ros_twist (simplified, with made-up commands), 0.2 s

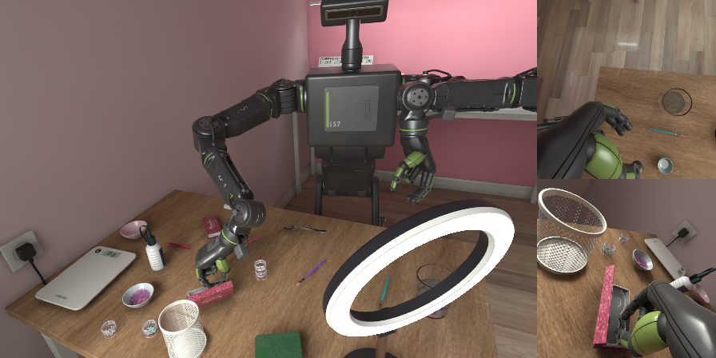R 559 -331 24, -1 -2 -100, 29 -96 2, 5, tips 15 33 124, 15 62 125, 7 44 67, -10 41 60, -22 40 54. L 402 126 226, 43 -48 -77, 29 -73 62, 47, tips 15 -16 124, 24 -77 125, 6 -78 125, -10 -40 66, -21 -39 59. Base. Camera 1119 -17 621, -87 -23 -45, -21 97 -8

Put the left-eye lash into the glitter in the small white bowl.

right_twist: {linear: {x: 0.001, y: -0.004, z: 0.005}, angular: {x: 0.00, y: 0.00, z: 0.00}}
right_gripper: {position: 0.003}
right_thumb: {thumb_x: 0.000, thumb_y: 0.000, thumb_z: 0.000}
right_index: {index_x: 0.000, index_y: 0.000, index_z: 0.000}
right_middle: {middle_x: 0.000, middle_y: 0.000, middle_z: 0.000}
right_ring: {ring_x: 0.000, ring_y: 0.000, ring_z: 0.000}
right_little: {little_x: 0.000, little_y: 0.000, little_z: 0.000}
left_twist: {linear: {x: 0.000, y: 0.000, z: 0.000}, angular: {x: 0.00, y: 0.00, z: 0.00}}
left_gripper: {position: 0.047}
left_thumb: {thumb_x: 0.000, thumb_y: 0.000, thumb_z: 0.000}
left_index: {index_x: 0.000, index_y: 0.000, index_z: 0.000}
left_middle: {middle_x: 0.000, middle_y: 0.000, middle_z: 0.000}
left_ring: {ring_x: 0.000, ring_y: 0.000, ring_z: 0.000}
left_little: {little_x: 0.000, little_y: 0.000, little_z: 0.000}
cmd_vel: {linear: {x: 0.000, y: 0.000}, angular: {z: 0.00}}
